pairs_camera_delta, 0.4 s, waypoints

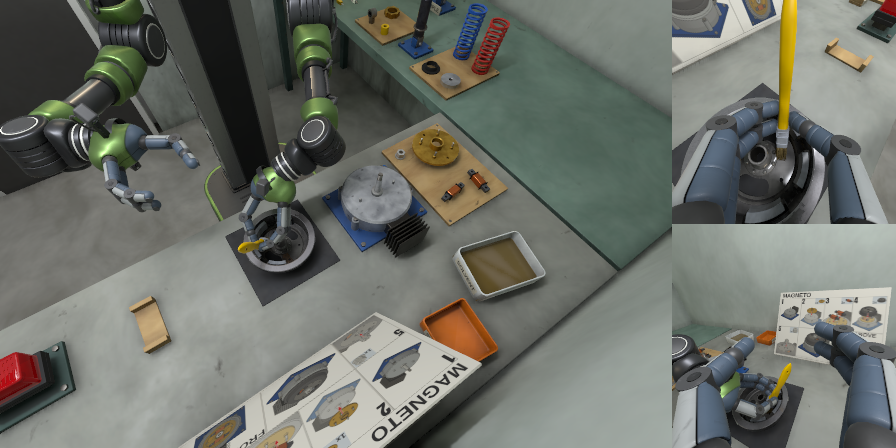R -250 -67 497, 84 48 -26, -55 73 -41, 65, tips 0 -42 145, 12 41 146, -12 41 146. L -155 36 672, -27 95 12, -95 -29 15, 5, tips 0 11 145, 12 -11 146, -12 -12 146. Base. Camera 665, 1 -49 -87

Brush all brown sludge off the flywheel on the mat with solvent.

R: position x=+0 y=+0 z=+0 grip=+1 thumb thumb_x=+0 thumb_y=+0 thumb_z=+0 index index_x=+0 index_y=+0 index_z=+0 middle middle_x=+0 middle_y=+0 middle_z=+0 | L: position x=+2 y=-28 z=-4 rotation rx=-0.2 ry=+2.2 rz=+4.0 grip=-5 thumb thumb_x=+0 thumb_y=-20 thumb_z=-10 index index_x=+0 index_y=+19 index_z=-10 middle middle_x=+0 middle_y=+18 middle_z=-8 | base forward=+0 left=+0 turn_left=+0.0
